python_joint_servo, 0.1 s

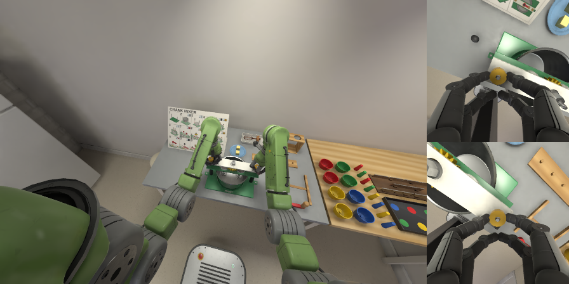R joints -8 5 44 68 108 162 166, 533 -134 184, 0 0 -100, 64 -77 0, 23, tips 18 -19 146, 18 19 146, -18 6 142, -18 -6 142. L joints -10 3 48 65 70 -159 -168, 528 121 185, 0 0 -100, 38 -92 0, 24, tips 18 20 146, 18 -20 147, -18 -9 143, -18 8 143. Torso joints 830. Base. Camera 111 17 834, 64 14 -75, 22 -98 0
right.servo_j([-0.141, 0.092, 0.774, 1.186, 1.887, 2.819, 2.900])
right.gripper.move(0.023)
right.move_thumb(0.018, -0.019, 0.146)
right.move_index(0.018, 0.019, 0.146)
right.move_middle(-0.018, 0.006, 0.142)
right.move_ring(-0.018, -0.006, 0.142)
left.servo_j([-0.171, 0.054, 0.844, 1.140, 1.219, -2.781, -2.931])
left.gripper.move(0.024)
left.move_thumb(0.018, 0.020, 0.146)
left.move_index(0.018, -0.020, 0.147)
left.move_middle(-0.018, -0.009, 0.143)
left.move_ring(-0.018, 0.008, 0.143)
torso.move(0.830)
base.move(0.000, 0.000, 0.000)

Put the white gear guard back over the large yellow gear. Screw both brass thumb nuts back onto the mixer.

right.servo_j([-0.140, 0.091, 0.780, 1.178, 1.892, 2.814, 2.872])
right.gripper.move(0.021)
right.move_thumb(0.019, -0.020, 0.147)
right.move_index(0.018, 0.020, 0.147)
right.move_middle(-0.018, 0.007, 0.142)
right.move_ring(-0.018, -0.007, 0.142)
left.servo_j([-0.171, 0.054, 0.850, 1.132, 1.215, -2.776, -2.908])
left.gripper.move(0.022)
left.move_middle(-0.018, -0.008, 0.143)
left.move_ring(-0.018, 0.006, 0.142)
